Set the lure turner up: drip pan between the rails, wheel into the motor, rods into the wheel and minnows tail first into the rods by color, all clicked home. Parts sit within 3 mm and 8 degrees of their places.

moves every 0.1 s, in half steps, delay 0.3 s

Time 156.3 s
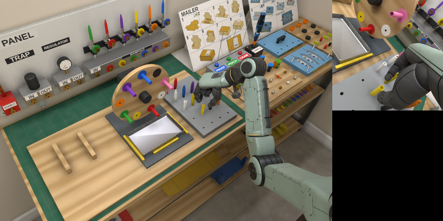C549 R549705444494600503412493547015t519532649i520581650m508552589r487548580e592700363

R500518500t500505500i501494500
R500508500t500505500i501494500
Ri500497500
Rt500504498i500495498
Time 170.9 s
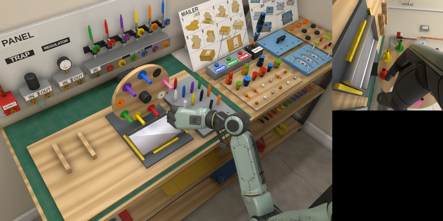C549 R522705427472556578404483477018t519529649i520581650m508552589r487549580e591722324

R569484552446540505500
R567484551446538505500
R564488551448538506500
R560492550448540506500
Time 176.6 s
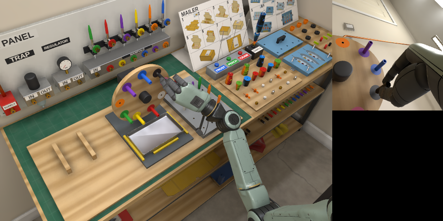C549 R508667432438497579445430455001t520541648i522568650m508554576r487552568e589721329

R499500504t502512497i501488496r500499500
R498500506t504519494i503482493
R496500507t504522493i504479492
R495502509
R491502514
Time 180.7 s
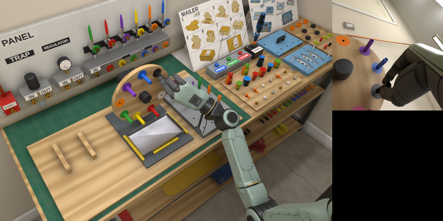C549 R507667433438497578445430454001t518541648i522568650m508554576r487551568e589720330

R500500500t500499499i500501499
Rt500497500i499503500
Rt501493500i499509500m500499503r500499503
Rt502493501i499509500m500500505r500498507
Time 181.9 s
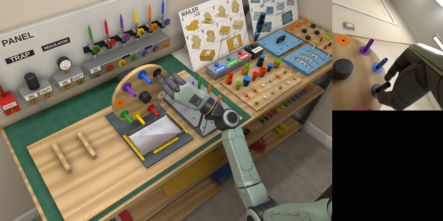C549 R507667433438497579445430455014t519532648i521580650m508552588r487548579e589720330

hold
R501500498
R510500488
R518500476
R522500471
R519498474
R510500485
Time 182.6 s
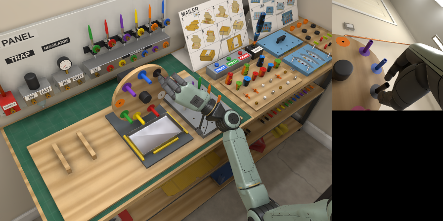C549 R509667432438498579445430455014t519533648i521580650m508552589r487549580e589721329

R502500494
hold
hold
R500500503t500501500
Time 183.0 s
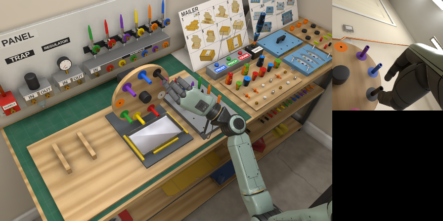C549 R512667427438497579445430455014t519533648i521580650m508552589r487549580e591722324

R502500504t500504500i500496500
R502502504
Rt500504500i500496500
R499500502t500503500i500496500
Rt500503500i500496500
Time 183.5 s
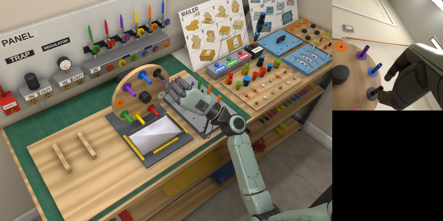C549 R512667427438497579445430455012t519534648i521579650m508552589r487549580e591722325

Rt500503500i501496500
R499498502t500503500i501495500
Rt500503500
R499500502t500504500i500496500
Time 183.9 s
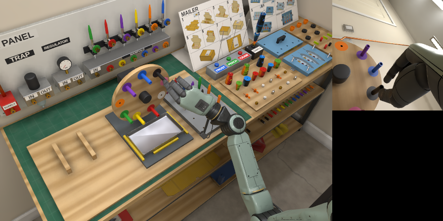C549 R512667428438497579445430455005t519538648i521573650m508552589r487549580e591722325

R497502503i500496500
R497500503t500504500i500495500
Rt500504500i501495500
R496498505t500504500
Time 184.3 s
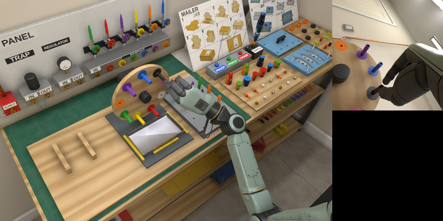C549 R512667428438497579445430455000t520542648i522568650m508552589r487549580e591722325

R482494524t499504500
R472492539t500501500
R484502526t500506498i500495498r500500499
R499512502t501508497i501493497m500500496r500500496
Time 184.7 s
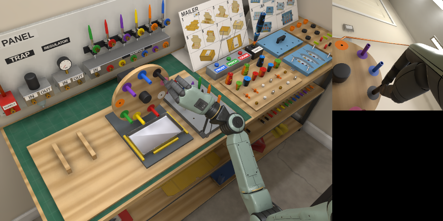C549 R511667429438497578445430455000t520546649i522563651m508552589r487549580e591722326

R504514495i501493498
Rt501508498i501493498m500500496r500500496
R494504508t501509497i501491497m500500496r500500497
Rt501511497m500500496r500500497
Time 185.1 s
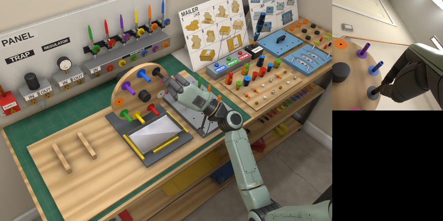C549 R510666430438497578446430454000t519546649i523561650m508553588r487549578e590721327

Rt502512496i502490496m500500496r500500497
Rm500500496r500501497
Rr500501497
R496502505t501505498i500497499m500500501r500500501
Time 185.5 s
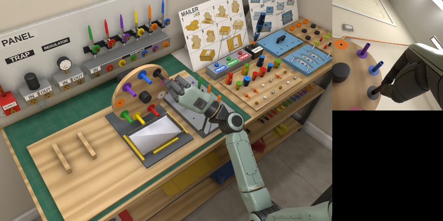C549 R511667430438497578446430454000t519547649i523560650m508553582r487549573e591721327

R500500500t500493500i498510501m500500507r500499506
R507500495t500485500i497518500m500499509r500499507
R513502490497502500500t500486501i497520500m499501508r500500507
R533510488490504497500m500500503r500500504
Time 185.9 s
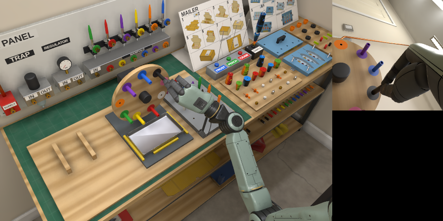C549 R511667429438497578446430454000t519547648i523561650m508553579r487549570e591722327

R552518491481506492500i499504500m500500502
R565528510471508488500
R571538528463510488500i500499500
R573544543458510485500
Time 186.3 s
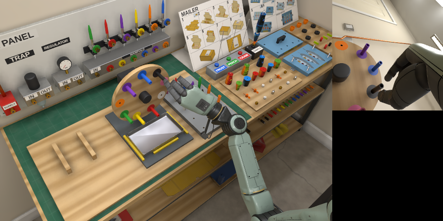C549 R514668428439501579444429458014t519533649i520581650m508553589r487549579e592723324

R576546553453512482500
R576544556450514479500
R578542557447514479500
R574538554444516479500
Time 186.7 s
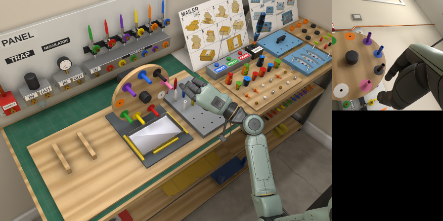C549 R530677433446528579435427481015t519532649i520581650m508552589r487548580e596723323

R567532548444516479500
R558526543445516478500
R552522541444516477500
R546522538444516477500
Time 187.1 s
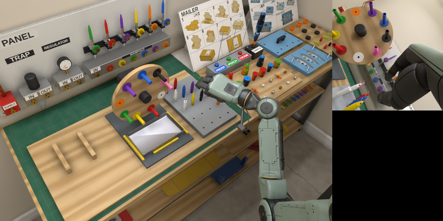C549 R547689445461564566424437516015t519532649i520581650m508552589r487548580e599718336

R542526537445516478500
R537530531451514480500
R529534524459512484500
R520534517471508488500
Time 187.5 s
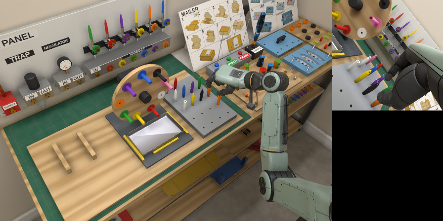C549 R560696453480591536419464547015t519532649i520581650m508552589r487548580e600707356

R509526508485504493500
R503514503
R500504500
R500500500500500500500
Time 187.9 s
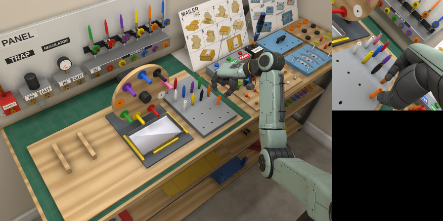C549 R567704458493600506421491561015t519532649i520581650m508552589r487548580e600696368

hold
hold
R497516500t500505500i500496500
R497530500503498500500t500507500i500495500
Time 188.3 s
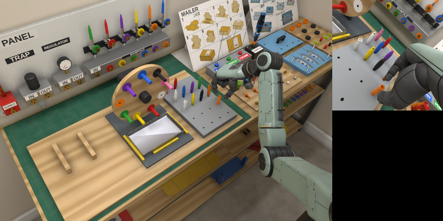C549 R568706458495600503422494562015t519532649i520581650m508552589r487548580e600696368

R500532500i500495500
R500524500t500506500i500495500
R500514500t500506500i501495500
Rt500506500i501494500
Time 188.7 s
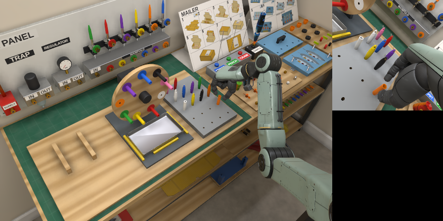C549 R568709458495600504421494561010t519536649i520578650m508552589r487548580e600697367

Rt500506500i501494500
Rt500503499i500497499
Rt501507497i501494497m500500498r500500498
Rt501511496i501491496m500499496r500500496
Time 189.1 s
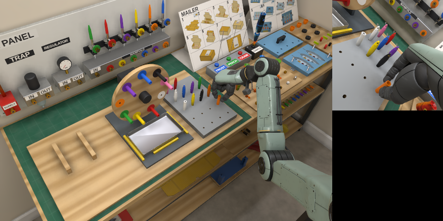C549 R568712458495600504421493561001t519542649i521572651m508552589r487548580e600698366

R498492499i501490497
R497480495504500501500m500500496r500500496
R484466484516496506500t502510497m500500496r500500497
R470458470527492512500m500500496r500500497
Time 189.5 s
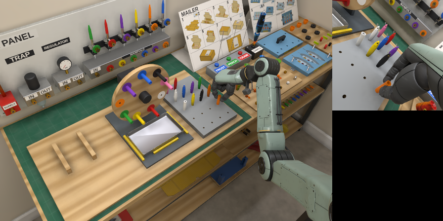C549 R568712458495600504421493561000t519544649i521571650m508552588r487548578e600698366

R455460454538488516500m500500496r500501497
R444468443550484521500
R436476436555484522500m500500496r500501497
R431482432555484522500
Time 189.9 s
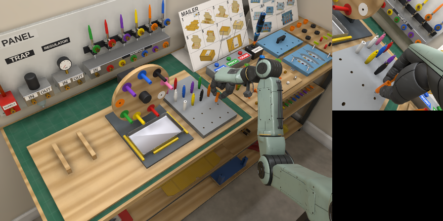C549 R564705455490598516420483557000t519544649i521571650m508552582r487548573e599702362

R423484430556482523500m500501497r500501497
R417484428558482525500
R407484425555484525500
R399484424552484522500m500501499r499501499
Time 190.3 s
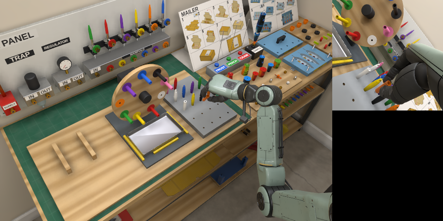C549 R549699443472582550420452534000t519544649i521571650m508552578r487550570e598716340

R397482427549486520500
R397482430543488520500
R399484434537488518500
R398484438533488514500
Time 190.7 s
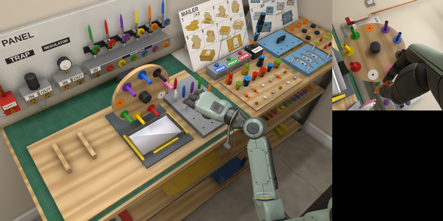C549 R529693428453550573427431500000t519544649i521571650m508553576r486551567e597725317

R398482444531490513500
R398484451528492510500
R401486459524492509500
R410486474519492508500
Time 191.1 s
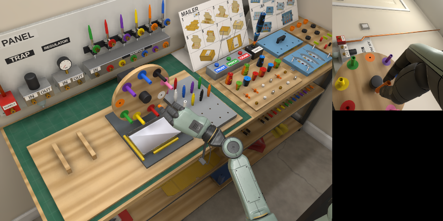C549 R506687413442521579437427474000t519544649i521571650m508554576r486551567e595726307

R428490489515494507500
R455494501
R478498505504498501500
hold
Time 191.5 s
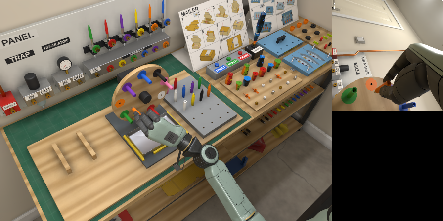C549 R485683405437502578445428458000t519544649i521571650m508554576r486551567e590725310

hold
R500500500
hold
R499500502502498501500
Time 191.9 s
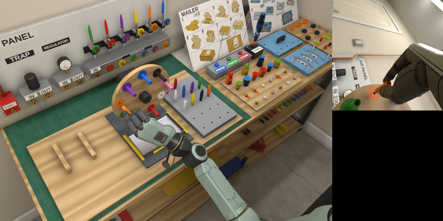C549 R478682405436498577447429454000t519544649i521571650m508554576r486551567e586724313

R499502504505496504500
R499504510506494505500
R497502510
R495500509
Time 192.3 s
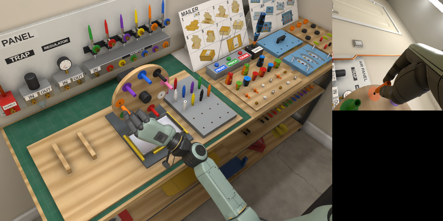C549 R478682405435496576448429452000t519544649i521571650m508554576r486551567e586724314

R494500508
R495498506
hold
R500502503
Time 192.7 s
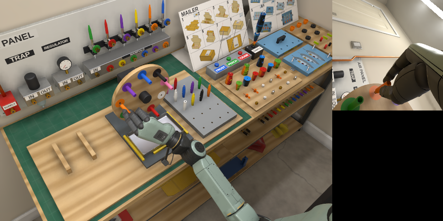C549 R477683407434494575450430450000t519544649i521571650m508554576r486551567e585724316

hold
R500500500
Rt502514495i502486495m500500501r500500501
R497500503t503521492i503480492
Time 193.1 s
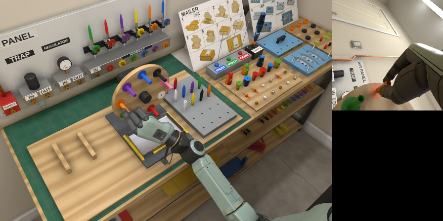C549 R476683408434494575450430450000t519544649i521571650m508554576r486551567e584723317

R496500507i504479492
R495500509t503520493i503480493m500500499
R494500510t502513496i502487496r500500499
R491500514t502509497i501491497
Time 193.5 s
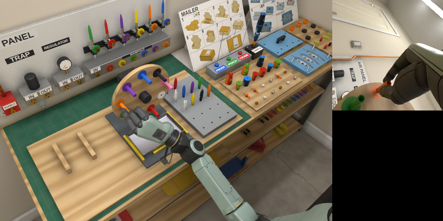C549 R476683408434494575450430450000t519545648i521570650m508554576r486551568e584723317

R492500516t503510497i502489496
Rt503512496i502487495
R495502509t502515496i502485495
R502502501t502517494i503483494
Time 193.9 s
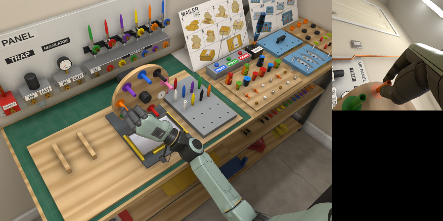C549 R475682410434493574450430449000t519544648i521571650m508554576r486551567e582723319

R504500495t502519494i503480493
R504500493t502518494
R505500491t501511496i502487496
R505498494t502508497i502490497
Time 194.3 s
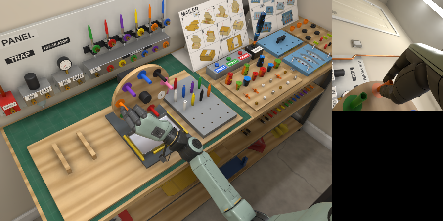C549 R475683410434494575450430450000t520545648i521571650m508554576r486551567e582722319

R503498497
Rt501510497
hold
R499500502t501509497i501491497
